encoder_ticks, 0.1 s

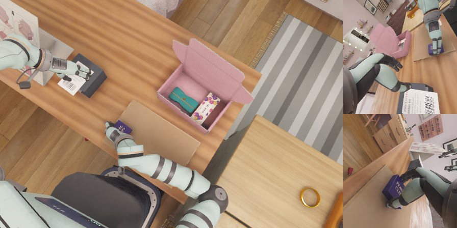R joints 54 29 -66 123 54 -77 32, 353 68 25, 32 4 -95, 14 99 9, 64, tips 13 1 105, 17 78 106, 3 78 106. L joints 53 89 -41 119 125 -59 -6, 436 242 172, 4 -7 -100, -50 86 -8, 46, tips 13 -10 104, 18 -69 105, 3 -69 105. Torso joints 261. Base. Camera 274 -161 976, 23 9 -97, 45 -89 2
2661,2374,1301,3444,2657,1167,2407,64,13,1,105,17,78,106,3,78,106,2646,3066,1582,3404,3468,1378,1985,46,13,-10,104,18,-69,105,3,-69,105,261,0,0,2048

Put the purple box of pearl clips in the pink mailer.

2661,2374,1301,3444,2658,1167,2407,58,13,4,105,17,75,106,3,73,106,2646,3066,1582,3404,3468,1378,1985,46,13,-10,104,18,-69,105,3,-69,105,261,0,0,2048
